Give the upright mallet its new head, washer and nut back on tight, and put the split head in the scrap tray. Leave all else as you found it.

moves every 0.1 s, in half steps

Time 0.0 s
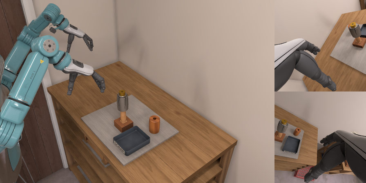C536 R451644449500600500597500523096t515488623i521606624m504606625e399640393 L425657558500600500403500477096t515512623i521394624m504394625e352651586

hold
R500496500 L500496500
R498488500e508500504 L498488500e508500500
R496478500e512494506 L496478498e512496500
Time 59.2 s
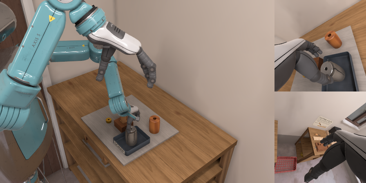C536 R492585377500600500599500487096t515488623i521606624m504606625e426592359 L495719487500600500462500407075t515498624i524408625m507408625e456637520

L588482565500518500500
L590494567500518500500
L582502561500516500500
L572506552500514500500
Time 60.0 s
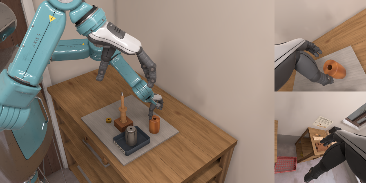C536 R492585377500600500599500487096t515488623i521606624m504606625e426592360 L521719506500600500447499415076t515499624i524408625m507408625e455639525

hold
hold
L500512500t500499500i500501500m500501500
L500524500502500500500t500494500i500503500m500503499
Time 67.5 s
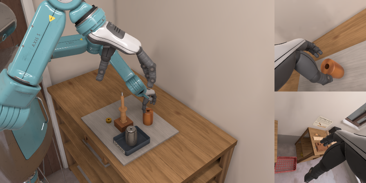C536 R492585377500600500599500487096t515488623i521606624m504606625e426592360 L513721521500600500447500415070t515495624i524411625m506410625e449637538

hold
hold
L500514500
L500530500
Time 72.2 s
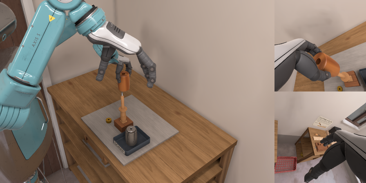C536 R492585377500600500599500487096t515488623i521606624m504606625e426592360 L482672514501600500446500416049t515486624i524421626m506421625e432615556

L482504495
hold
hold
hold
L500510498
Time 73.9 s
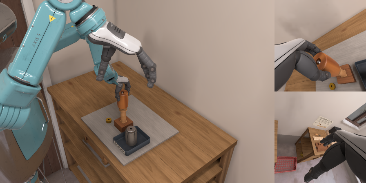C536 R492585377500600500599500487096t515488623i521606624m504606625e426592360 L480699514500600500447500415049t515486624i524421626m506421625e437626554

L498524500
L500510500
L500502500
hold
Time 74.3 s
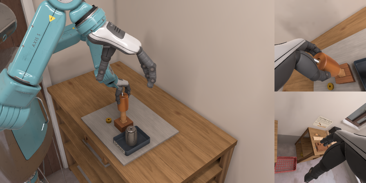C536 R492585377500600500599500487096t515488623i521606624m504606625e426592360 L480703514500600500447500415049t515486624i524421626m506421625e437627553

hold
L500500500t502484498i499508499m500507499
Lt501495500i500503500m500503500
Lt500501500i500499500m500499500
Lt500501500m500499500
Lt500501500i500498500m500498500
Lt500502500i500497500m500497500
Lt500505500i500494500m500494500
Lt500509500i500491500m500491500
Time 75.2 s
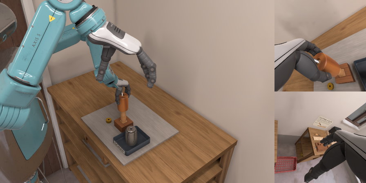C536 R492585377500600500599500487096t515488623i521606624m504606625e426592360 L480703514500600500447500415056t515489625i524418626m507418626e437627553

Lt500507500
Lt500504500
hold
L500490500i499500500
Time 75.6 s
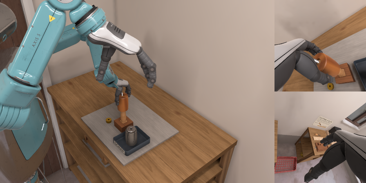C536 R492585377500600500599500487096t515488623i521606624m504606625e426592360 L480703514500600500447500415071t515496625i524410626m507410626e437627553

L500476500
L500460500
L500448500t500499500
L500448500e492476502
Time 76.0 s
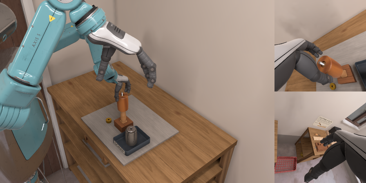C536 R492585377500600500599500487096t515488623i521606624m504606625e426592360 L480695514500600500446500416071t515496625i524410626m507410626e436625555

L500456500502500500500e494478502
L500468500e496484500
L500480500
L500490500
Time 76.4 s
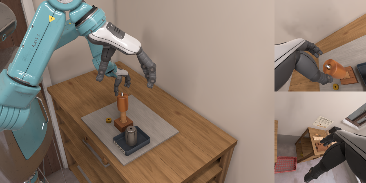C536 R492585377500600500599500487096t515488623i521606624m504606625e426592360 L480688514500600500446500416070t515496625i524410626m507410626e434621555

L500496500
hold
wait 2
Lt500502500i499498500m499506498
Lt500507500i497492500m498523490
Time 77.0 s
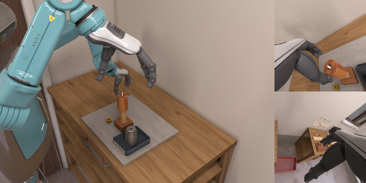C536 R492585377500600500599500487096t515488623i521606624m504606625e426592360 L480687514500600500446500416070t515496625i523410626m506411625e434621555

Lt500512499i494487499m499538473
Lt500514499i493487498m500538459
Lt500510498i496492498m499524462
Li496495498m500510478
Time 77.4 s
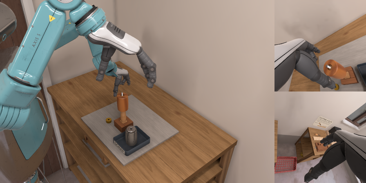C536 R492585377500600500599500487096t515488623i521606624m504606625e426592360 L480687514500600500446500416070t515510623i518396625m505454587e434621555

Li498498499
Lm501501494
hold
hold
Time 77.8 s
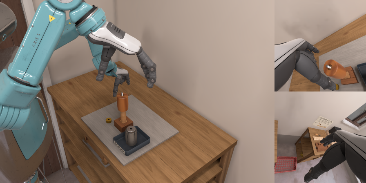C536 R492585377500600500599500487096t515488623i521606624m504606625e426592360 L480687514500600500446500416071t515512623i516396624m506457575e434621555

Lm500500499
hold
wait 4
L504494490t500491502i499504501
L509486478498500500500t500485502i499510501
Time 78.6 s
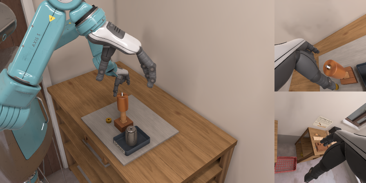C536 R492585377500600500599500487096t515488623i521606624m504606625e426592360 L481687513500600500446500416065t515508624i515399625m506457574e435620554

L513480462t501484498i500513501
L520476449t500487493
L526484431t500489487i500509492
L529500419t501490485i500510485e553486422
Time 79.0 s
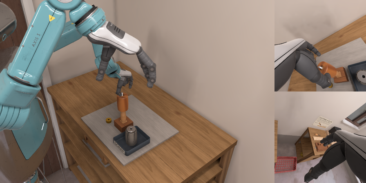C536 R492585377500600500599500487096t515488623i521606624m504606625e426592360 L485683500500600500446500416039t515490616i515414622m506457574e442618546

L527530421t500495491i500510483
L524554431500500500500t500497494i500503492
L520576449t499499499i500499500
L513588464t500495499i500502502m500500499
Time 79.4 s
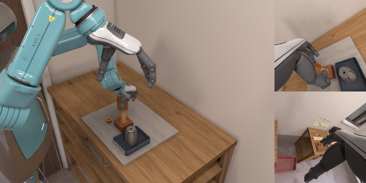C536 R492585377500600500599500487096t515488623i521606624m504606625e426592360 L490695487500600500447500415032t515485608i515419612m506457574e452622531

L509594478t500499499i500502497m500499500
L505592484t500498500i500503499m500500499e515550470
L502582490t501495499i501506498m500500497e511540476
L502568496t500501500i500500498m500500501e507536482
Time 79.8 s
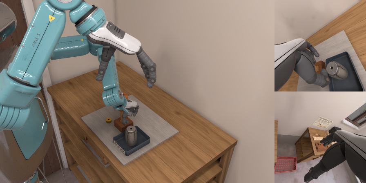C536 R492585377500600500599500487096t515488623i521606624m504606625e426592360 L491714484500600500447500415026t516481607i516425610m506456572e455632524

L500550500m500500501e504528488
L500534500
L500518500
Li500499500
